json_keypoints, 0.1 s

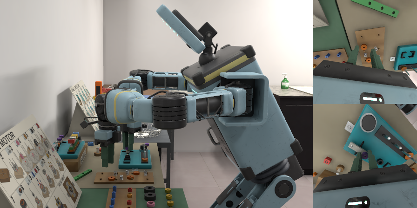R 443 -51 849, 0 0 -100, -72 69 0, 19. L 515 222 873, 0 1 -100, -38 -92 -1, 35. Base. Camera 446 1525 1297, -8 -98 -16, -100 7 2
{"right": {"points": [443.1, -51.5, 968.9, 457.4, -64.4, 848.9, 429.5, -37.7, 848.9]}, "left": {"points": [514.7, 221.4, 992.7, 504.5, 196.9, 872.5, 525.5, 247.6, 872.9]}, "base": [0.0, 0.0, 0.000]}

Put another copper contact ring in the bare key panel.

{"right": {"points": [444.0, -51.4, 968.9, 449.9, -66.8, 848.9, 439.0, -35.6, 848.9]}, "left": {"points": [514.9, 221.3, 992.3, 504.6, 196.8, 872.1, 525.7, 247.5, 872.5]}, "base": [0.0, 0.1, 0.000]}
